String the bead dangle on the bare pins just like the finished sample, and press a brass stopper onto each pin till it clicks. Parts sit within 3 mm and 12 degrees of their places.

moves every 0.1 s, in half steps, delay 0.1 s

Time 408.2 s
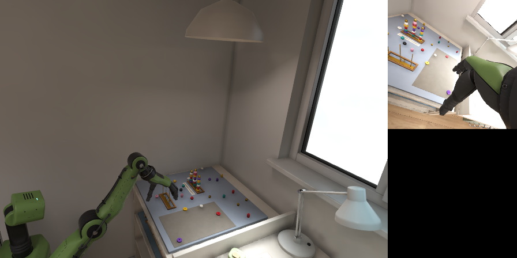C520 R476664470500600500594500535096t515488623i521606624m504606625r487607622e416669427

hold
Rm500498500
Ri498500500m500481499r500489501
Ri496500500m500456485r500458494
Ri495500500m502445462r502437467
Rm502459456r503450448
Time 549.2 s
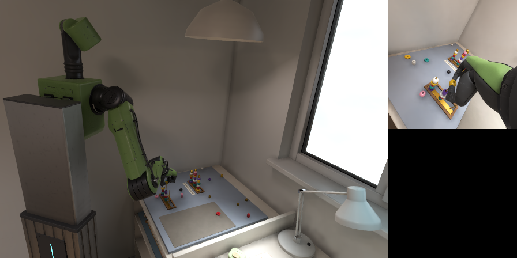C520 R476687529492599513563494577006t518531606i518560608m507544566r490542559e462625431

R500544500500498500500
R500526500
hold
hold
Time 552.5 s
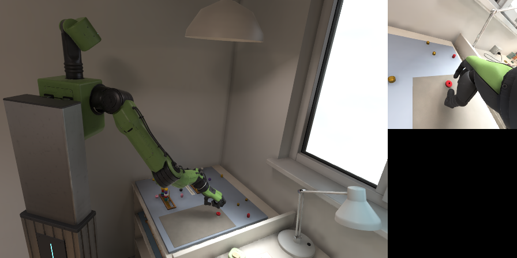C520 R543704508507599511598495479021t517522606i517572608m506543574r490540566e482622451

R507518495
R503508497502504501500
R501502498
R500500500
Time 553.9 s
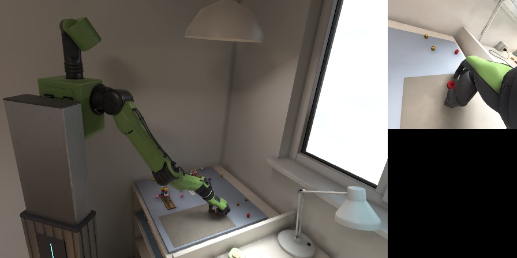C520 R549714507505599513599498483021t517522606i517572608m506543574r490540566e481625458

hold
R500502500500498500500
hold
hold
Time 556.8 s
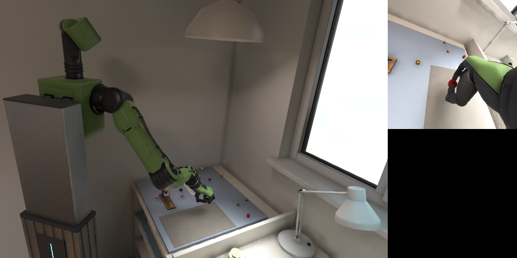C520 R528700513502600507600498507009t518530607i518562608m506544566r489541559e480621443

R422470522497462503500
R421468521500464503500
R417468523500464503500
R415468524502464504500
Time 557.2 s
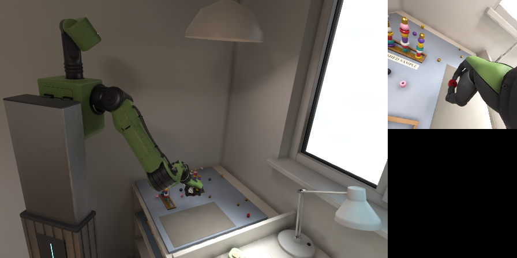C520 R512693517498600506594500533009t518530607i518562608m506544566r489541559e479618437

R411466526503464503500
R408464523506464502500
R407464525507464504500
R412466522509468502500
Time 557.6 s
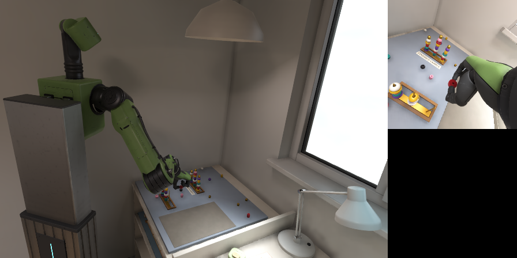C520 R494686523495600507583500556009t518530607i518562608m506544566r489541559e476618433

R432472517509476502500
R453482512506486502500
R471492506503492503500
R485496502502496501500
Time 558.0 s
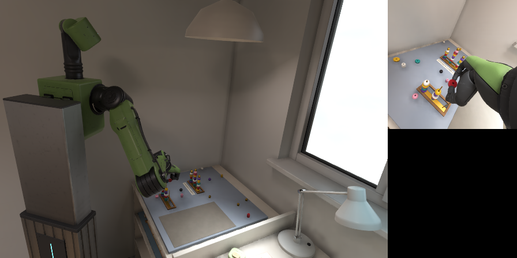C520 R480680527492599511571498570009t518530607i518562608m506544566r489541559e470620430

R493498499
hold
hold
hold
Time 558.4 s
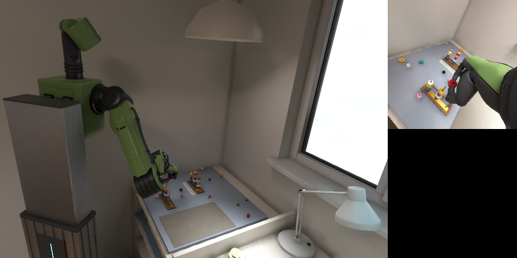C520 R478679527492599512570497571009t518530607i518562608m506544566r489541559e469621430

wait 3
R495506506500506503500
R489514509499512507500
R489522509
R493526505499502504500
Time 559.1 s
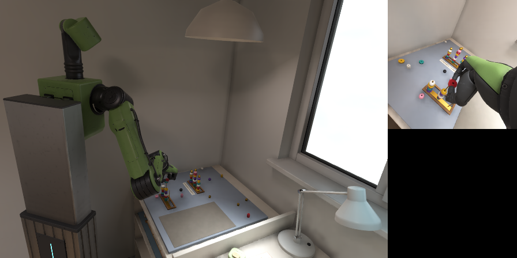C520 R476681528489599512574500568009t518530607i518562608m506544566r489541559e466624431

R497530503
R500534500502496501500
R500540500
R500542500500496500500
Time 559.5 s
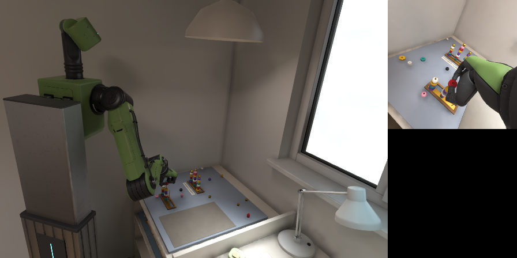C520 R476688529488599512573501569009t518530607i518562608m506544566r489541559e461627433

R499526502
R500508500500498500500
R500500500
hold
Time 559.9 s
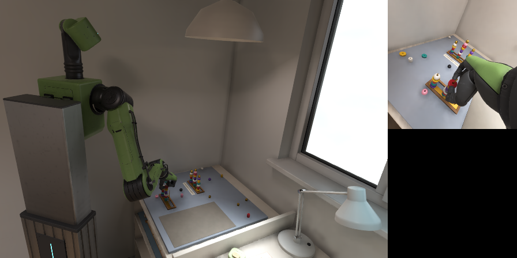C520 R476692529488599512572501570009t518530607i518562608m506544566r489541559e458628433

Rt499501499i500496499
Rt500501500i500499500
R500498503t500499500i500501500
R500496500t500498500i500502500
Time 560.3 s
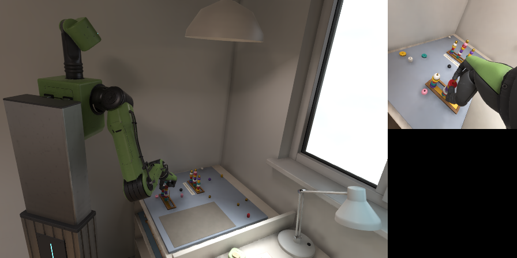C520 R476692529488599512572501570009t518529607i518563609m506544566r489541559e458628433

R500490500500500500500t500496499i500503499
R500472500500502500500t500495500i500504499
R500452500500504500500t499496500i499506499m500499504r500499503
R497436500500498494500t499499500i499504500m500499505r500499505
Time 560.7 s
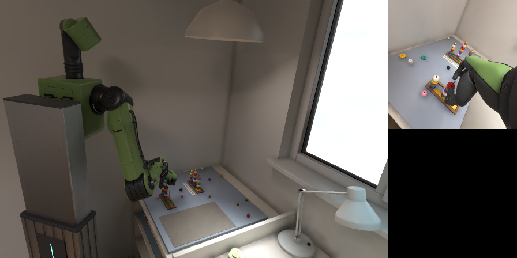C520 R476688529488599512572500569016t518525607i518567608m506544566r489541559e460628433

R496432502501488490500m500500506r501499505
R493448502499478486500m500500504r501500504
R492468503499470483500m500500503
R488488505497466482500
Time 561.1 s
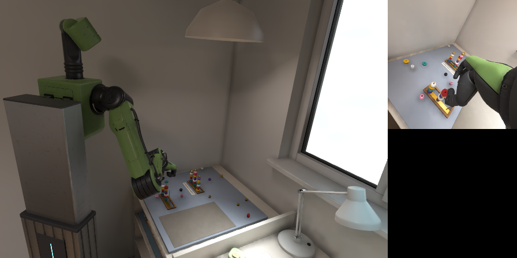C520 R475677529495599511565495576018t517524607i517570608m506544573r490540565e466623431

R486498507499464480500
R485508505497464479500
R486514504497466479500
R485518505497466479500
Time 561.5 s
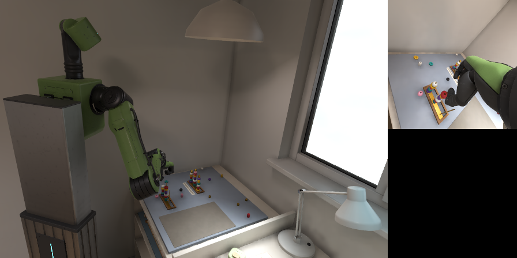C520 R473677530507599509542489590018t517524607i517570608m506544574r490540565e465623430

R485522505497468479500
R483526504498468477500
R482530506498468477500
R483534504500468476500
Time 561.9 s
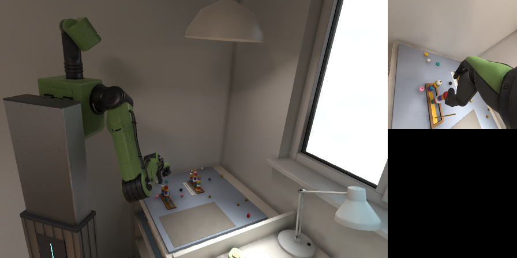C520 R470681532520597510517486597018t517524607i517570608m506544574r490540565e458626430

R483536504500470476500
R483538504498470475500
R482540506498472475500
R482544506498472472500
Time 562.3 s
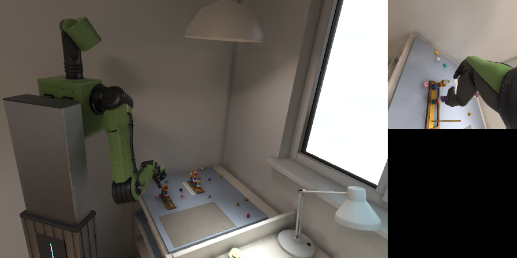C520 R468689533534593515493486599018t517524607i517570608m506544574r490540565e448630430

R483546504498472472500
R483552504495474472500
R483554504494476473500
R486548504494482479500
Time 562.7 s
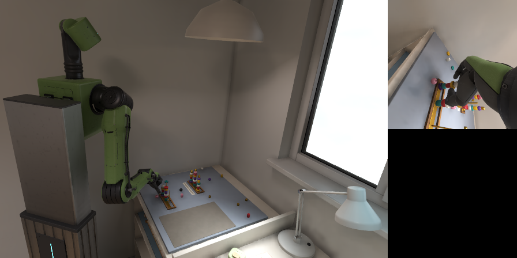C520 R465699534549585521472492596018t517524607i517570608m506544574r490540565e439634433

R490538502496488486500
R496526499
R498514499498498499500
R498506499
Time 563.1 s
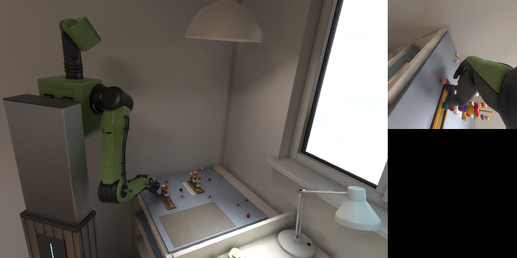C520 R464706535554581523465497594018t517524607i517570608m506544574r490540565e434636437

hold
hold
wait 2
R500506506
R498514511
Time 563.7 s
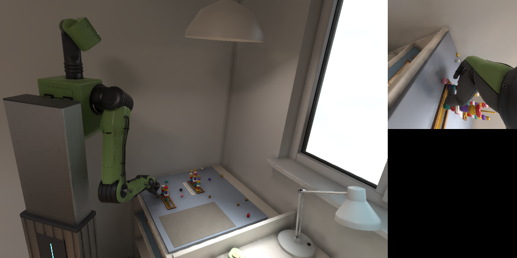C520 R463706535554581523465497594018t517524607i517570608m506544574r490540565e434636437

R497524516
R497528513
R499528507
R500524503500500500500
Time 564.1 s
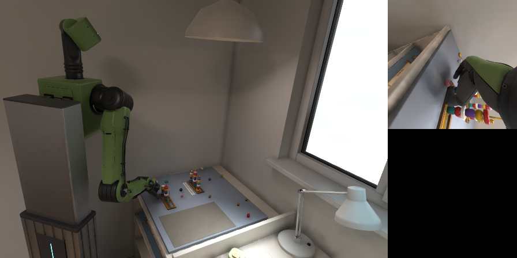C520 R463711537554581523465497594018t517524607i517570608m506544574r490540565e433638441

R500518500
R500508500
hold
hold
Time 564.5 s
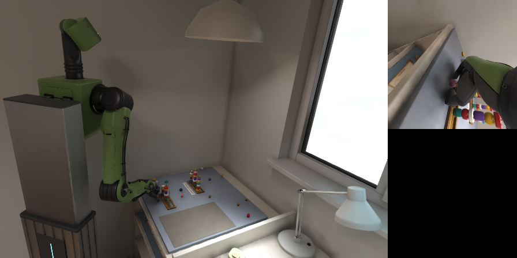C520 R463714537554581523465497594018t517524607i517570608m506544574r490540565e432639443

Rt501504500i501495500
Rt501505500
Ri501494500
Ri500494500
Rt500501500i500494500
